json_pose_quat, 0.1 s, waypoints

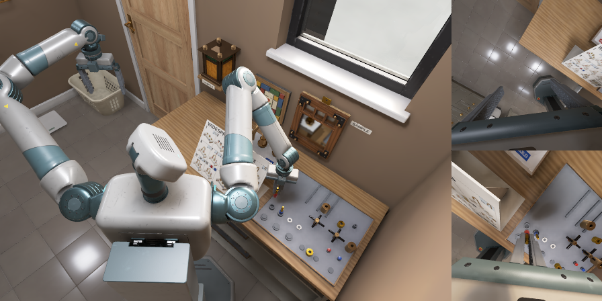R 333 -434 172, 0 0 -100, -20 -98 0, 11. L 605 323 514, 0 0 -100, 0 -100 0, 128. Base. Camera -328 -185 1279, 63 -1 -78, 2 -100 2
{"right": {"position": [0.333, -0.434, 0.172], "rotation": [0.002, 0.995, -0.099, 0.002], "gripper": 0.011}, "left": {"position": [0.605, 0.323, 0.514], "rotation": [0.000, 1.000, 0.000, -0.002], "gripper": 0.128}, "base": [0.000, 0.000, 0.000]}

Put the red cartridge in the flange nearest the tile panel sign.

{"right": {"position": [0.347, -0.430, 0.262], "rotation": [-0.001, 1.000, 0.000, -0.001], "gripper": 0.000}, "left": {"rotation": [0.000, 1.000, 0.000, -0.001]}}
